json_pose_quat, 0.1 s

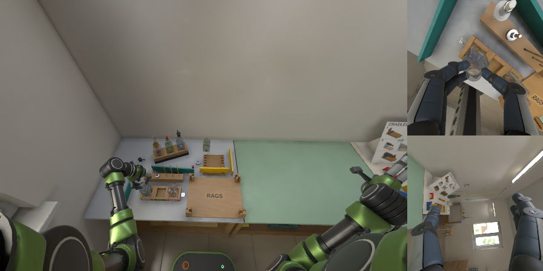R 393 -624 508, 61 -79 4, -2 3 100, 126, tips 0 -75 146, 12 74 147, -12 74 147. L 474 350 142, -3 0 -100, 53 -85 -2, 18, tips 0 18 145, 12 -18 146, -12 -17 147. Base. Camera 112 2 969, 66 2 -75, 3 -100 0
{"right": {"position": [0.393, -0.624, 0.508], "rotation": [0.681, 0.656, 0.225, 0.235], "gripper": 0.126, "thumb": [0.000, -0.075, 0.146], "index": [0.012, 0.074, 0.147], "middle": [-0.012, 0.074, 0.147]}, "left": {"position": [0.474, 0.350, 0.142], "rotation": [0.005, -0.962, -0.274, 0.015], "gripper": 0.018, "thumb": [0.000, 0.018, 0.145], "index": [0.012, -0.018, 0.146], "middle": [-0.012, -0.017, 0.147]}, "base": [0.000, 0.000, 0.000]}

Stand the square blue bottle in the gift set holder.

{"right": {"position": [0.392, -0.624, 0.508]}, "left": {"position": [0.474, 0.351, 0.129], "rotation": [0.004, -0.961, -0.275, 0.017], "gripper": 0.003, "thumb": [0.000, 0.007, 0.141], "index": [0.012, -0.010, 0.144], "middle": [-0.012, -0.008, 0.144]}}
